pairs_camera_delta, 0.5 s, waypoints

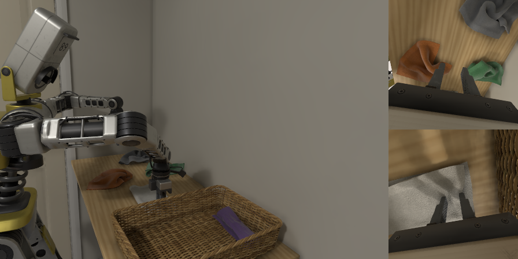R -132 301 1021, -4 98 21, 45 20 -87, 27. L -379 66 1362, 9 96 26, 87 -21 45, 37. Base. Camera 532, 4 -98 -21

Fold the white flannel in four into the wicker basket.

R: position x=+2 y=+2 z=-4 grip=+13 | L: position x=+0 y=+0 z=+0 | base forward=+0 left=+0 turn_left=+0.0
